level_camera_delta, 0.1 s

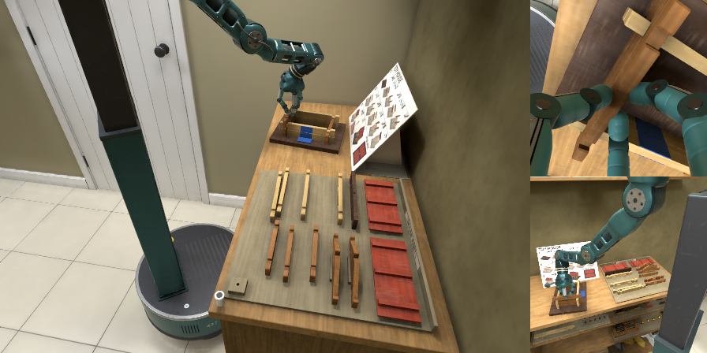R 104 602 1193, 0 100 1, 95 0 -32, 17, tips 0 -15 152, 15 9 152, -16 9 152. Base. Camera 704, 0 62 78, 100 0 0

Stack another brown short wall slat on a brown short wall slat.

R500505500500500500485t500511495i493496497m507497497 B500500500
